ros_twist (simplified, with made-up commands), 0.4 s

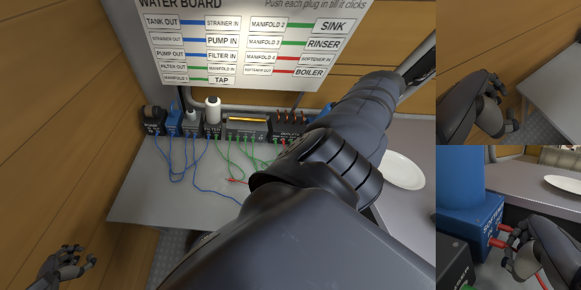R 70 -759 35, 24 -46 -86, -73 -66 16, 0, tips 17 38 106, 19 55 108, 7 45 64, -10 42 57, -22 41 52. L 369 241 152, 18 -46 -87, -93 -36 0, 14, tips 17 -27 106, 17 -67 108, 7 -43 75, -10 -40 66, -22 -39 59. Base. Head -43 54. Camera 104 -51 702, 43 -40 -81, -68 -73 0

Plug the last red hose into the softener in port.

right_twist: {linear: {x: 0.001, y: 0.000, z: 0.001}, angular: {x: 0.00, y: 0.00, z: -0.02}}
right_gripper: {position: 0.014}
right_thumb: {thumb_x: -0.003, thumb_y: -0.051, thumb_z: 0.020}
right_index: {index_x: -0.008, index_y: 0.050, index_z: 0.017}
right_middle: {middle_x: -0.001, middle_y: -0.002, middle_z: 0.010}
right_ring: {ring_x: 0.000, ring_y: -0.002, ring_z: 0.008}
right_little: {little_x: 0.001, little_y: -0.001, little_z: 0.013}
left_twist: {linear: {x: 0.000, y: 0.000, z: 0.000}, angular: {x: 0.00, y: 0.00, z: 0.00}}
left_gripper: {position: 0.014}
left_thumb: {thumb_x: 0.000, thumb_y: 0.000, thumb_z: 0.000}
left_index: {index_x: 0.000, index_y: 0.000, index_z: 0.000}
left_middle: {middle_x: 0.000, middle_y: 0.000, middle_z: 0.000}
left_ring: {ring_x: 0.000, ring_y: 0.000, ring_z: 0.000}
left_little: {little_x: 0.000, little_y: 0.000, little_z: 0.000}
cmd_vel: {linear: {x: -0.001, y: 0.000}, angular: {z: -0.004}}
head: {pan: 0.00, tilt: 0.00}
